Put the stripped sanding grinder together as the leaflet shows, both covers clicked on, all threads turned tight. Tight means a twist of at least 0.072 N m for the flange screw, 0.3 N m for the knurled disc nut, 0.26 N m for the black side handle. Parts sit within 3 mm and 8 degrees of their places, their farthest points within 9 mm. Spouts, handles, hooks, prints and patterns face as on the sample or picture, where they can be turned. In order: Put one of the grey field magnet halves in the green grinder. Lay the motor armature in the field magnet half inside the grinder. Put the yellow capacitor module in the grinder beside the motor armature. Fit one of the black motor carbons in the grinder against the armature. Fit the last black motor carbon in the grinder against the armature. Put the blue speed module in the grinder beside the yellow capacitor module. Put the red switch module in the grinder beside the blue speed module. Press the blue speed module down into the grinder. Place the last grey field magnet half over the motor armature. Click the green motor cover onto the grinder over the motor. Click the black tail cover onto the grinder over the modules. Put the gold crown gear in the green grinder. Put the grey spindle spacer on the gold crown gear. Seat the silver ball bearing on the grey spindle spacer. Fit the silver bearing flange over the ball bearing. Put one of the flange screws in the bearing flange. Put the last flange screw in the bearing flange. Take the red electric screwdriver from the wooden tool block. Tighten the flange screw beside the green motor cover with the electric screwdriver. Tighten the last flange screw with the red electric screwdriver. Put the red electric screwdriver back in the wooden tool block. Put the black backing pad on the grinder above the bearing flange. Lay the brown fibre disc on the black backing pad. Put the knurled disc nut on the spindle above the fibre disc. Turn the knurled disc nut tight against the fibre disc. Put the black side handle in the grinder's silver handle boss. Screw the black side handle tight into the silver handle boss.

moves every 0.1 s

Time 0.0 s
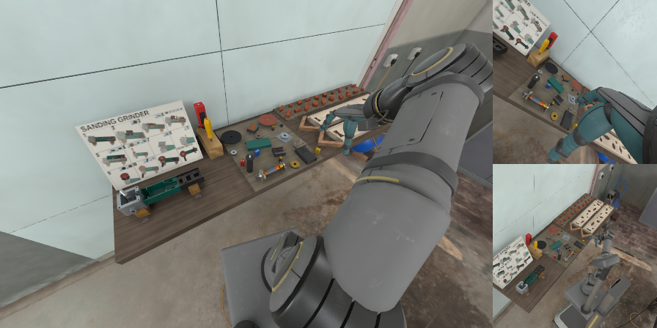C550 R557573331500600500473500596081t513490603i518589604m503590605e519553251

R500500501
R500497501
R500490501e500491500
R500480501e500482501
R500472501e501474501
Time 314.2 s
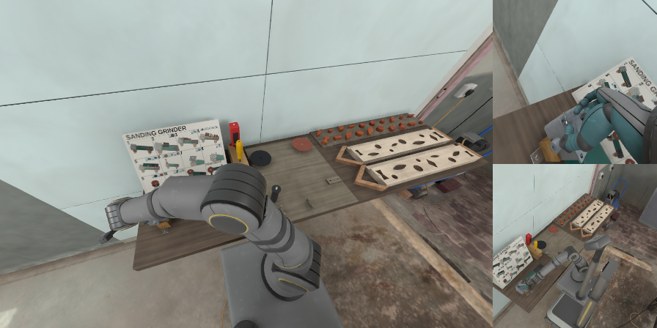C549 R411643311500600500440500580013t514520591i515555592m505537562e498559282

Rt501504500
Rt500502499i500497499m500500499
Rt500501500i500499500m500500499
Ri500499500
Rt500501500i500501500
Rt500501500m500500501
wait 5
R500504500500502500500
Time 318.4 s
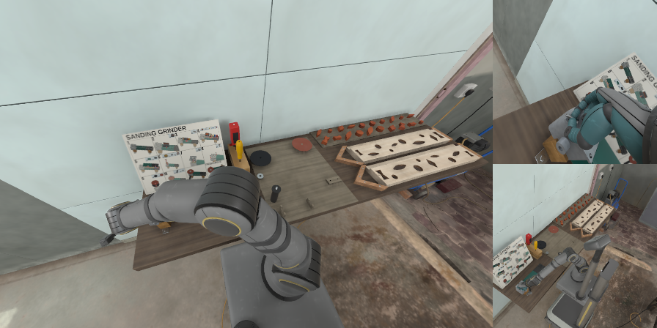C549 R410647310500600500443500582000t514531590i516544591m505536557e495561281

Ri500498499
R501498501
R501495501m500501499
R501492501t500502499
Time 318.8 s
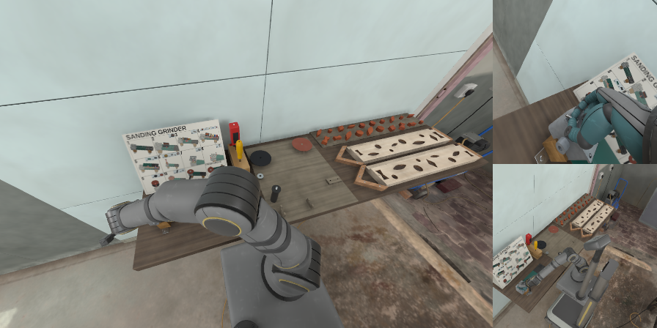C549 R410647310500600500443500582000t514531590i516544591m505537557e495561281

R501489501
R501490501
Rt501502499
hold
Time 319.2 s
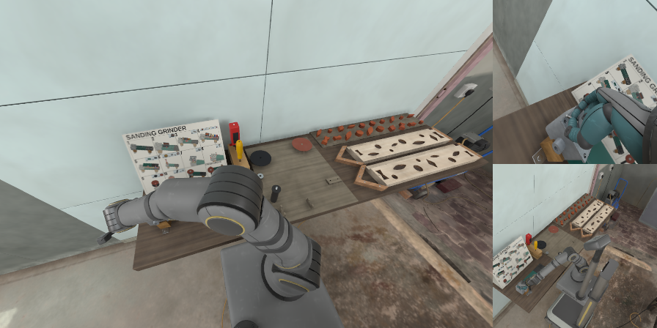C549 R410644311500600500443500583000t514532590i516544591m505537556e496560281

hold
hold
R501489501500502500500
R502479502500505500500
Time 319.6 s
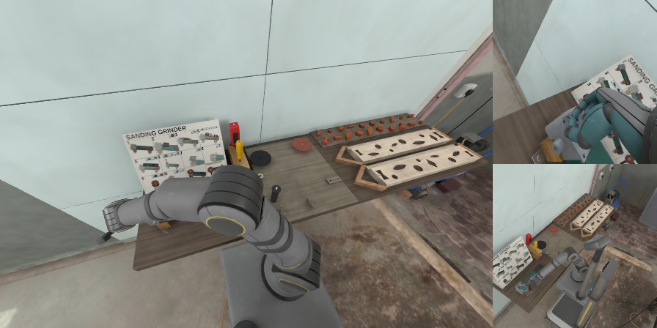C549 R410643311500600500444500583000t515532590i516544591m505537556e497560281

R506470503500512501500
R510467505500518501500
R515473507500523500500
R520482510500525500500
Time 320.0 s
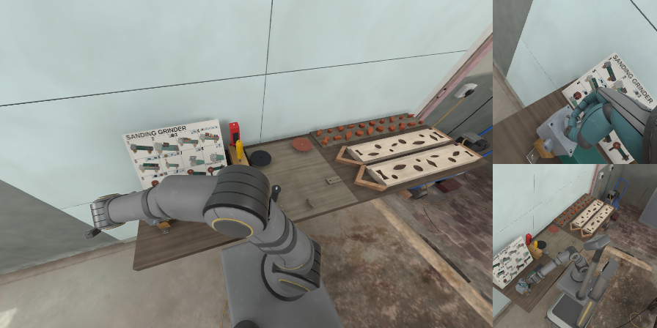C549 R412634312500600500457500590000t515532590i516544591m505537556e499558280

R525491512500527500500
R530497515500527500500
R536500517500527500500i500498500
R540502519500527500500
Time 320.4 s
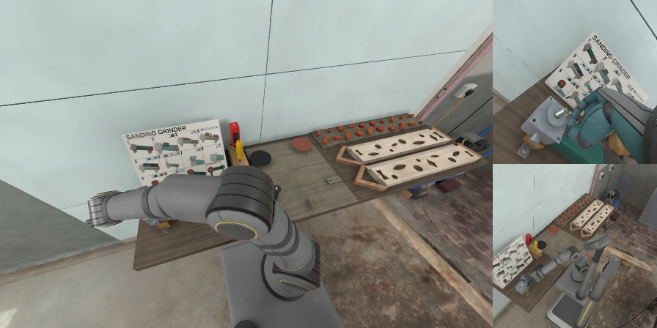C549 R420633315499600500483500599000t515532590i516544591m505537556e500557279

R545503521500527499500t500502499
R549503523500527500500t500503499i501497499
R553503525499527499500
R557503527500527500500
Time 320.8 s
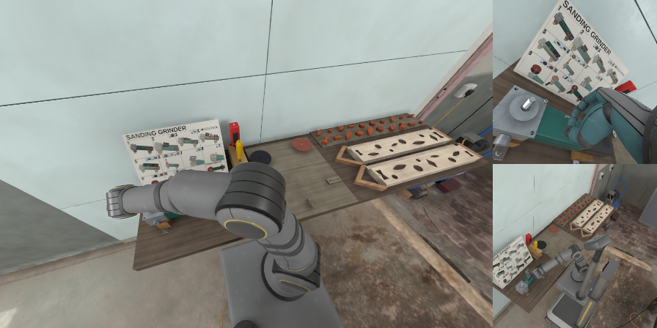C549 R434634322499600500511500599000t515532590i516544592m505537556e505555279

R560504528500527500500i500497498
R563504529500527500500
R565504530500527500500
R567504532499528499500
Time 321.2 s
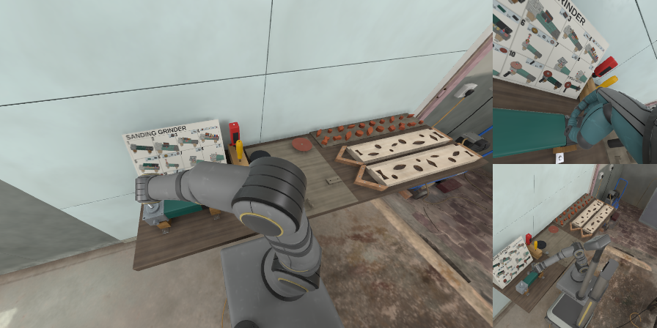C549 R452635330499600500539500592000t515532590i516544592m505537556e511553279

R569505532499528499500
R570505532499527499500
R570505532500527500500
R570505532500527500500
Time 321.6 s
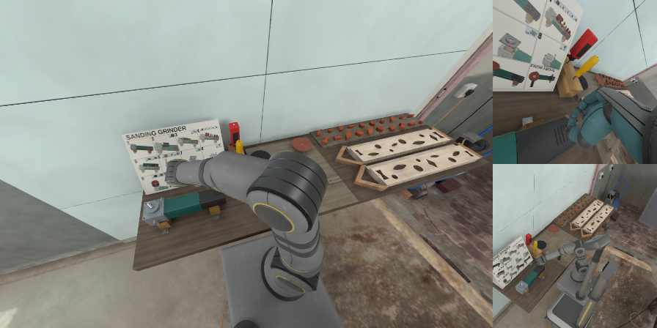C549 R473636340500600500563501577000t515532590i516544592m505537556e516551280

R569506532500527500500
R569507532500527499500
R567507531500527499500
R566508530500527499500
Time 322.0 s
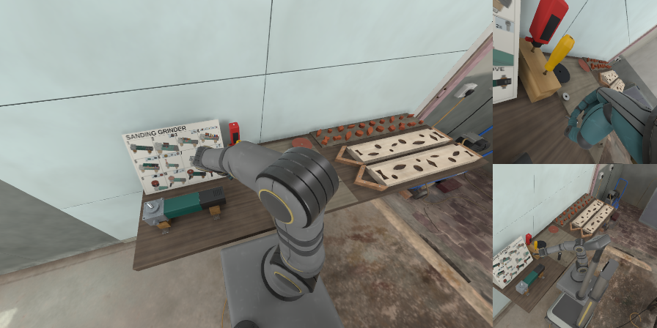C549 R493638350499600500583501556000t515532590i516544592m505537556e518551282

R563509529500527500500
R561510528500527500500
R558511527500527500500
R555512526500527499500
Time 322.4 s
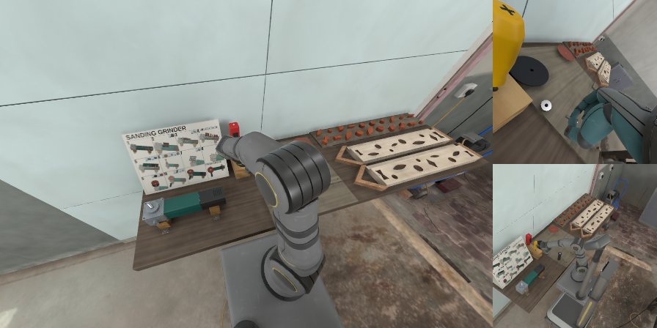C549 R512641358499600499595501531000t515532590i516544592m505537556e517553288

R550514524500527499500
R546516521500527499500
R541519519501527500500
R537522517501527500500
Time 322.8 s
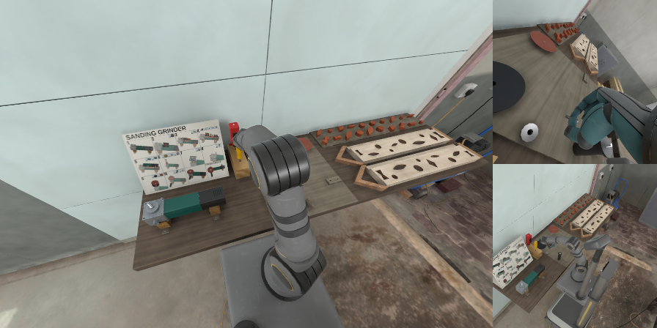C549 R526646365500600499600500503000t515532590i516544592m505537556e514557297

R532527515501527500500
R527531512500526500500
R521536509500525500500
R515540507500523500500
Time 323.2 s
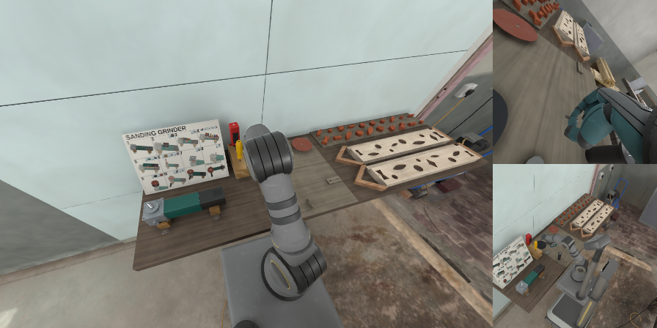C549 R535655369500600500597500475000t515532590i516544592m505537556e512564308

R509538505500519500500
R505533503500514500500
R503522501
hold
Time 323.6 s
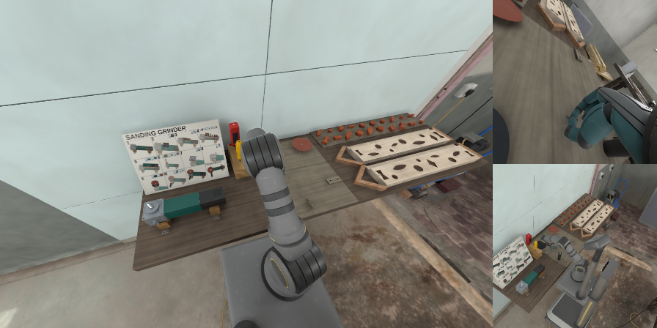C549 R537665370500600499591500459000t515532590i516544592m505537556e510572315

hold
hold
hold
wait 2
Rt500502499i501496497
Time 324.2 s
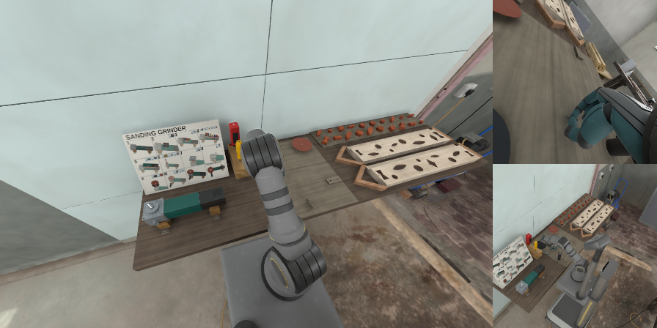C549 R538667370500600500591500458000t515532590i516544592m505537556e510572316

R500500500
hold
R500500499
hold
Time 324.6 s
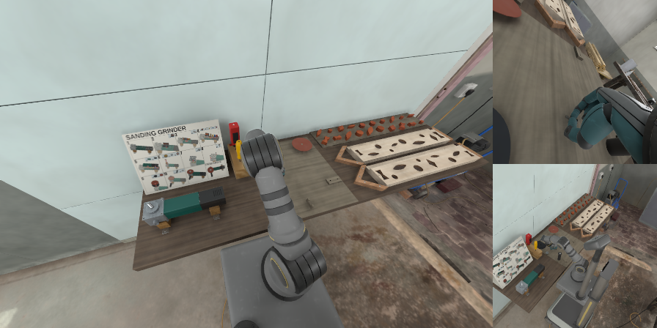C549 R538667370500600500591500458000t515532590i516544591m505537556e510572316

hold
R500500500
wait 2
R501503500t500502500i500497498
R501507499t500501500i500498499m500500501
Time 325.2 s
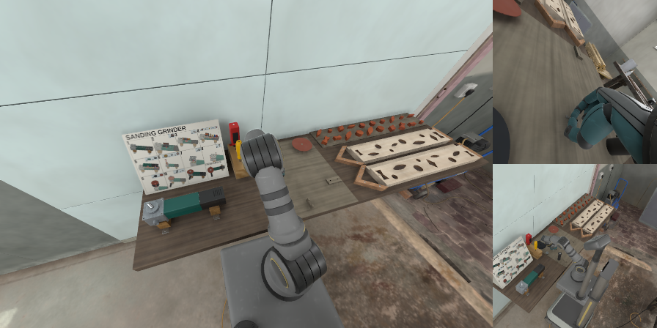C549 R537667370500600500591500458000t515532590i516544591m505537556e510572316

R501510499500501500500
R501510499i500499499m500499502
Rm500499502
hold
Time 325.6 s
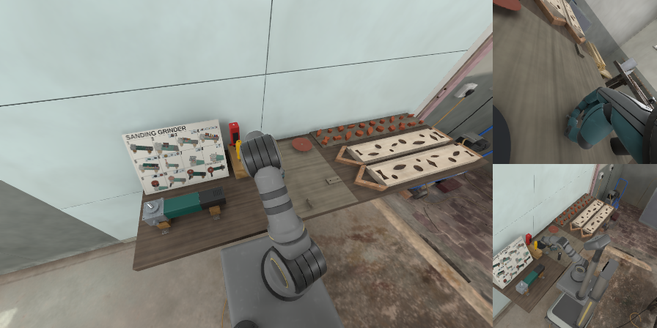C549 R538670369500600500590500457000t515532590i516544591m506536558e510574317

Rm500500502
Ri500499500
hold
Rm500500501
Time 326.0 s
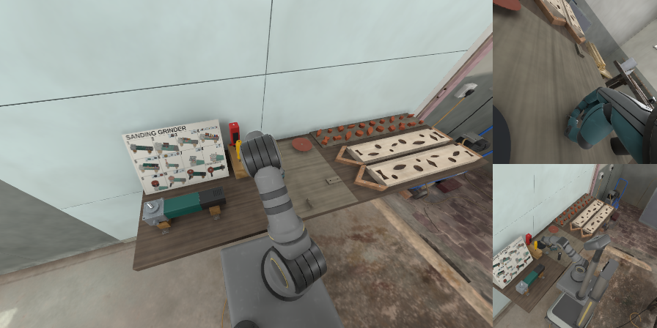C549 R538670369500600500590500457000t515532590i516544591m506536559e510574317

hold
hold
R501500500
hold
hold
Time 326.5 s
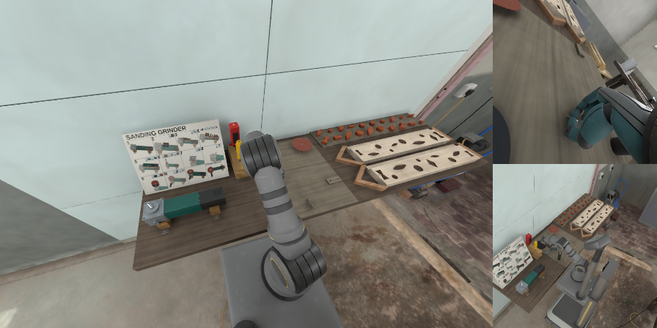C549 R538670369500600500590500457000t515532590i516544591m506536560e510574317

hold
hold
hold
hold
